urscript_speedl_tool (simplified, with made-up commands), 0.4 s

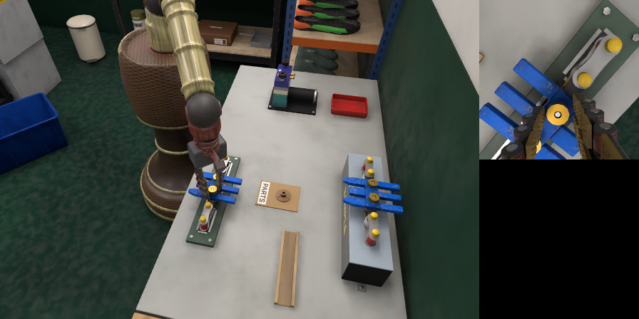R -83 744 615, 0 100 0, -87 0 -48, 34. Base. Camera 1623, 0 72 70, 100 0 0

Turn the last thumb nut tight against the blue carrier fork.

speedl(in_tool([-0.001, -0.001, -0.109, -0.01, 0.01, 0.00]), a=5)
rq_move(112)
set_base([0.000, 0.000, 0.000])
